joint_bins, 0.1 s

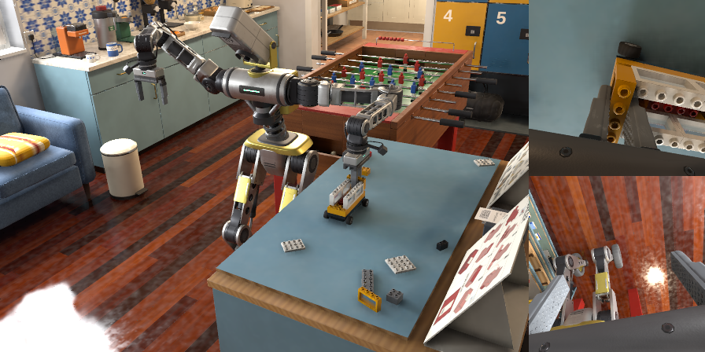R joints -20 133 40 103 -48 92 -144, 377 -273 1142, 0 0 -100, 0 -100 0, 110. L joints 94 109 -96 113 -92 89 94, 263 506 908, 0 0 -100, 100 -2 0, 15. Torso joints 376. Base. Camera 1738 1110 1743, -75 -49 -45, -53 85 -5

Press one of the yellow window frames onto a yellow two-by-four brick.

128 128 128 128 128 128 128 255 127 128 127 128 128 127 128 0 128 128 128 128
